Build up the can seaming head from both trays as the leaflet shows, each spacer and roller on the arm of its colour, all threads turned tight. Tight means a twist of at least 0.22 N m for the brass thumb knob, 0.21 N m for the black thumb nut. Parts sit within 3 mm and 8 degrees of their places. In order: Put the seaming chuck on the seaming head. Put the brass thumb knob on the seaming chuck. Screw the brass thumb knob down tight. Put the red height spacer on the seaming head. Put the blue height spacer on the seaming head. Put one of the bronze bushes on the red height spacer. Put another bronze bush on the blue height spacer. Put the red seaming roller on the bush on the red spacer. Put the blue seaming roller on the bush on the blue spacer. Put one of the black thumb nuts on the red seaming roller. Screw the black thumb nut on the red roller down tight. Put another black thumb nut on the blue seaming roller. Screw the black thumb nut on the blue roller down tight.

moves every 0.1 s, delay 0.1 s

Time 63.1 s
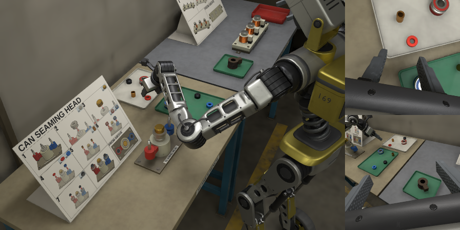C540 R613672623407534487483491598110e705705601 L469732562462580547578500563052e511709472

L492509530507488507500
L494510522506490506500
L496511513504493505500
L498509505502496503500
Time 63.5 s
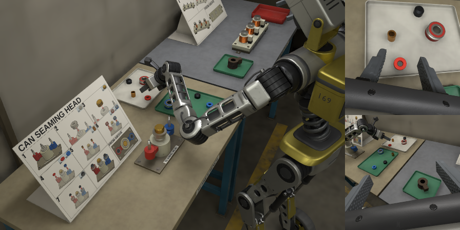C540 R613672624407534487483491598110e705705601 L466736574447571547566500575055e515715481

hold
hold
L500501500
hold
